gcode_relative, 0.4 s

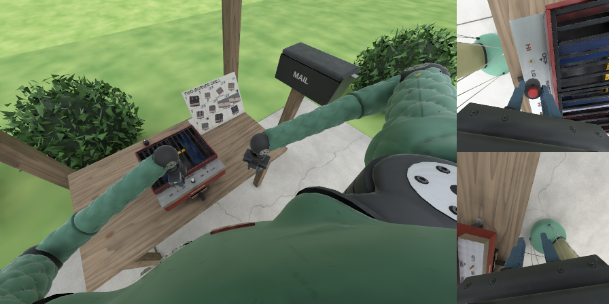R 419 -279 206, 0 0 -100, -71 -70 0, 32. L 482 74 215, 0 0 -100, 99 -15 0, 31. Base. Head -21 56. Camera 128 -29 892, 52 -20 -83, -36 -93 0

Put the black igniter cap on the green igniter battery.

T1 G91 G1 X0.0 Y-0.3 Z-0.1
T2 G91 G1 X12.3 Y-45.1 Z-13.3 A0.3 B0.1 C7.8 S0.3
